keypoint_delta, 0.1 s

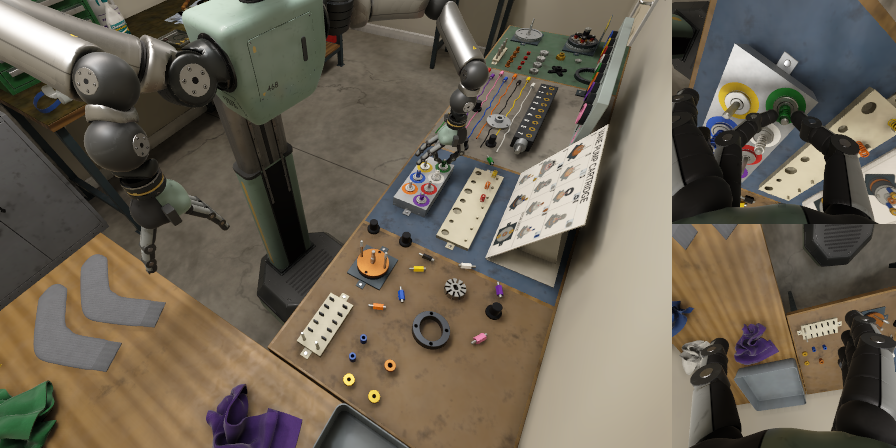R -321 522 384, 0 100 0, 68 0 73, 126, tips 0 -75 145, 23 74 147, 0 74 147, -23 74 147. L 336 834 930, -5 100 0, 100 5 -5, 14, tips 0 17 145, 23 -92 137, 0 -15 146, -23 -93 137. Base. Camera 1789, -5 78 62, 100 6 0

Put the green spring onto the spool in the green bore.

R500500500 L500500500505500500496500500t500501500i500496498m500499500r500496497 B500500500
